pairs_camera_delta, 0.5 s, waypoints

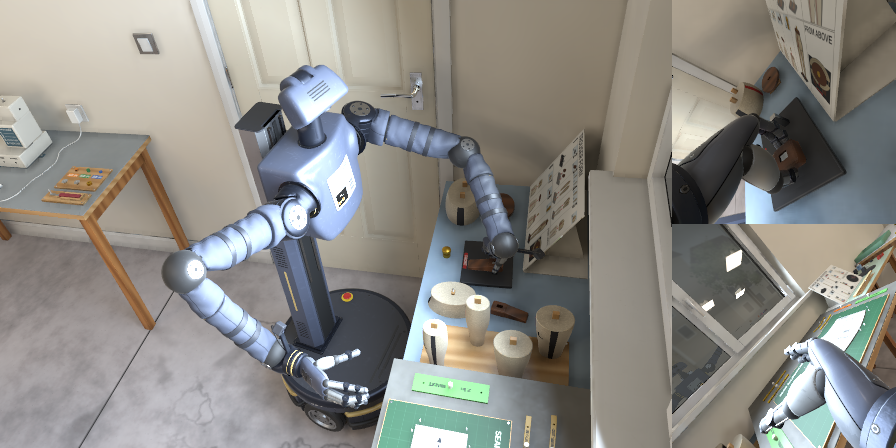R 52 337 1357, 99 -12 5, 11 57 -81, 96, tips 15 -12 123, 21 106 124, 4 106 125, -13 107 122, -28 104 102. L 498 124 1867, -4 69 72, -22 70 -68, 34, tips 15 -22 124, 24 -71 125, 6 -71 125, -10 -43 56, -22 -42 51. Base. Camera 1477, -15 -72 -68

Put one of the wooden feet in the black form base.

R: position x=+0 y=+0 z=+0 thumb thumb_x=+0 thumb_y=+0 thumb_z=+0 index index_x=+0 index_y=+0 index_z=+0 ring ring_x=+0 ring_y=+0 ring_z=+0 | L: position x=+4 y=+18 z=+18 rotation rx=-0.1 ry=+0.2 rz=-0.1 grip=-15 thumb thumb_x=+1 thumb_y=-15 thumb_z=-4 index index_x=+0 index_y=+8 index_z=-2 middle middle_x=+0 middle_y=+8 middle_z=-2 ring ring_x=+0 ring_y=+0 ring_z=+0 little little_x=+0 little_y=+0 little_z=+0
